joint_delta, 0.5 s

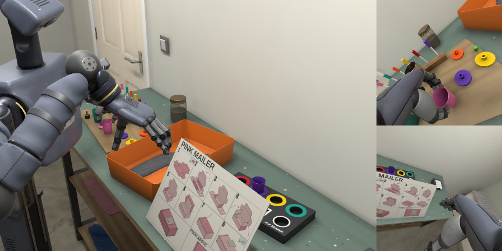R joints 89 54 -50 122 -99 100 -132, 459 -200 1321, 0 0 -100, 97 26 0, 96, tips 15 -12 123, 21 106 124, 4 106 125, -13 107 122, -28 104 102. L joints -28 -1 107 109 57 -88 -44, -48 590 955, 0 0 -100, -68 -73 0, 41, tips 15 -17 124, 24 -73 125, 6 -73 125, -10 -40 65, -21 -39 59. Torso joints 831. Base. Camera 796 -971 1783, -25 86 -44, 96 27 -2

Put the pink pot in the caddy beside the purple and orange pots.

L485511506517516477517484t501488498i499506499m500504499r500500495l501500496 B500500500
